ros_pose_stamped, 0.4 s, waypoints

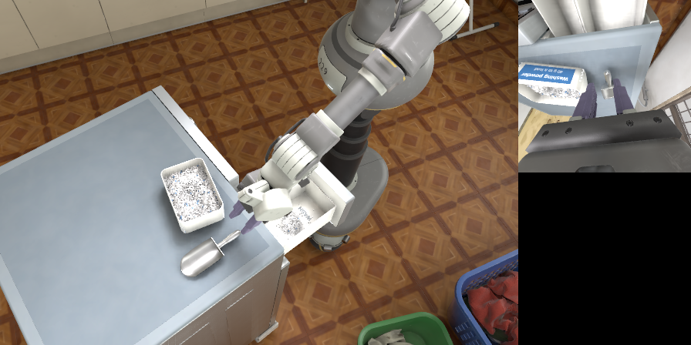R 580 374 187, 47 -3 -88, -25 96 -16, 32. Camera 719 738 1021, -22 -47 -85, -92 39 2
pose: {position: {x: 0.5804, y: 0.3742, z: 0.1874}, orientation: {x: -0.141, y: 0.960, z: -0.049, w: 0.236}}
gripper: {position: 0.0322}

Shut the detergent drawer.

pose: {position: {x: 0.4145, y: 0.3149, z: 0.1825}, orientation: {x: -0.128, y: 0.981, z: 0.002, w: 0.144}}
